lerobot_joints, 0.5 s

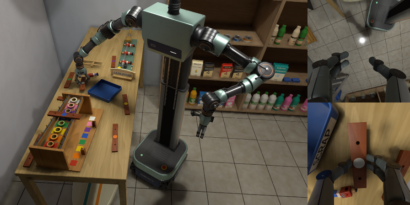R joints -24 55 53 76 -51 10, 191 -674 39, 0 0 -100, 65 -76 -1, 31, tips 0 -24 145, 12 24 146, -12 24 146. L joints -29 73 128 59 -77 45, 309 381 242, 0 0 -100, -99 -14 0, 48, tips 0 33 145, 12 -32 146, -12 -31 147. Torso joints 931. Base. Camera 1235 572 1260, -65 -36 -67, -53 85 5
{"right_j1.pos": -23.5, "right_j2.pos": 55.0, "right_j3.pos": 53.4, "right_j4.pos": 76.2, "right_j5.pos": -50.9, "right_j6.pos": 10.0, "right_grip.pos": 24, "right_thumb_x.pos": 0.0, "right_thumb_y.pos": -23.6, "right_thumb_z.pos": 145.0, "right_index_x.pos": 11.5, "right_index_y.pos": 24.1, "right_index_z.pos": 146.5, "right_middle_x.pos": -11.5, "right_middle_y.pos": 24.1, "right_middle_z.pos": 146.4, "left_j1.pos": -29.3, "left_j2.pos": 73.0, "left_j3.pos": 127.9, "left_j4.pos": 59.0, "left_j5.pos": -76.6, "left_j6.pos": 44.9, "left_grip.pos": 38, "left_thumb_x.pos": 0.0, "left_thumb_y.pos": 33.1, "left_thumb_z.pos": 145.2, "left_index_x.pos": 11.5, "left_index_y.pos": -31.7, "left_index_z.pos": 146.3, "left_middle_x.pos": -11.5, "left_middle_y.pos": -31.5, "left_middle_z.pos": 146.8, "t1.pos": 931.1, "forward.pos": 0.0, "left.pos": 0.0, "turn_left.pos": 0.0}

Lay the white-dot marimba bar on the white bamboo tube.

{"right_j1.pos": -20.5, "right_j2.pos": 62.3, "right_j3.pos": 71.8, "right_j4.pos": 71.8, "right_j5.pos": -68.3, "right_j6.pos": 6.9, "right_grip.pos": 13, "right_thumb_x.pos": 0.0, "right_thumb_y.pos": -10.3, "right_thumb_z.pos": 140.3, "right_index_x.pos": 11.5, "right_index_y.pos": 12.5, "right_index_z.pos": 143.5, "right_middle_x.pos": -11.5, "right_middle_y.pos": 12.4, "right_middle_z.pos": 143.4, "left_j1.pos": -29.5, "left_j2.pos": 73.3, "left_j3.pos": 127.9, "left_j4.pos": 59.1, "left_j5.pos": -76.2, "left_j6.pos": 45.1, "left_grip.pos": 38, "left_thumb_x.pos": 0.0, "left_thumb_y.pos": 33.4, "left_thumb_z.pos": 145.2, "left_index_x.pos": 11.5, "left_index_y.pos": -31.9, "left_index_z.pos": 146.3, "left_middle_x.pos": -11.5, "left_middle_y.pos": -31.7, "left_middle_z.pos": 146.8, "t1.pos": 931.1, "forward.pos": -0.2, "left.pos": 0.0, "turn_left.pos": 0.0}
